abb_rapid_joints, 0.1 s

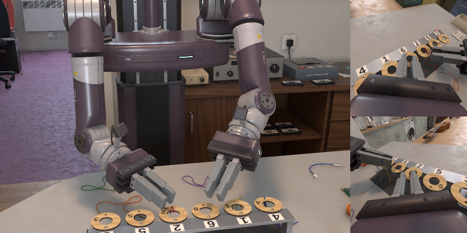R joints 2 67 31 70 -44 -65 -172, 615 -64 872, 74 61 -29, 63 -77 0, 14. L joints -4 46 63 36 -66 -35 -142, 635 33 888, 62 -56 -54, -67 -74 0, 14. Torso joints 766. Base. Camera 1310 -164 1303, -92 16 -35, 17 98 0
T_ROB_R: MoveAbsJ [1.5,66.7,31.2,70.3,-43.7,-64.7,-171.7], vmax, fine, tool0;
T_ROB_R: g_MoveTo 14.0;
T_ROB_L: MoveAbsJ [-4.0,46.3,62.7,36.4,-65.7,-34.8,-142.2], vmax, fine, tool0;
T_ROB_L: g_MoveTo 14.0;
Set_torso [766.0];
Set_base [0.0,0.0,0.0];

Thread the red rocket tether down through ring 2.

T_ROB_R: MoveAbsJ [1.2,60.4,30.2,75.9,-47.0,-52.3,-168.9], vmax, fine, tool0;
